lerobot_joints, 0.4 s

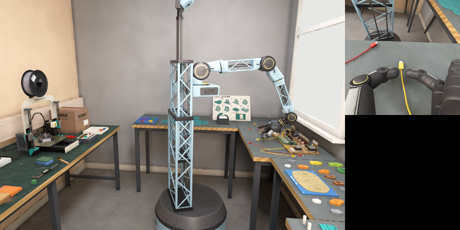R joints 11 79 -3 77 18 71 -93, 593 -54 40, -62 40 -67, 44 89 12, 15, tips 0 -20 158, 30 122 160, 0 18 160, -30 125 157. Torso joints 739. Base. Camera -506 -1774 635, 19 96 -21, 98 -19 0
{"j1.pos": 11.5, "j2.pos": 79.0, "j3.pos": -2.6, "j4.pos": 77.4, "j5.pos": 18.1, "j6.pos": 70.7, "j7.pos": -93.0, "grip.pos": 10, "thumb_x.pos": 0.0, "thumb_y.pos": -20.4, "thumb_z.pos": 158.4, "index_x.pos": 30.3, "index_y.pos": 121.9, "index_z.pos": 159.5, "middle_x.pos": 0.0, "middle_y.pos": 17.9, "middle_z.pos": 159.8, "ring_x.pos": -30.3, "ring_y.pos": 124.5, "ring_z.pos": 156.9, "t1.pos": 738.7, "forward.pos": 0.0, "left.pos": 0.0, "turn_left.pos": 0.0}

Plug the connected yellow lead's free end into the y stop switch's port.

{"j1.pos": 11.6, "j2.pos": 79.4, "j3.pos": -2.4, "j4.pos": 77.6, "j5.pos": 18.2, "j6.pos": 69.9, "j7.pos": -93.1, "grip.pos": 10, "thumb_x.pos": 0.0, "thumb_y.pos": -20.3, "thumb_z.pos": 158.5, "index_x.pos": 30.3, "index_y.pos": 125.5, "index_z.pos": 155.9, "middle_x.pos": 0.0, "middle_y.pos": 18.1, "middle_z.pos": 159.9, "ring_x.pos": -30.3, "ring_y.pos": 124.6, "ring_z.pos": 156.9, "t1.pos": 738.4, "forward.pos": 0.1, "left.pos": 0.0, "turn_left.pos": 0.0}
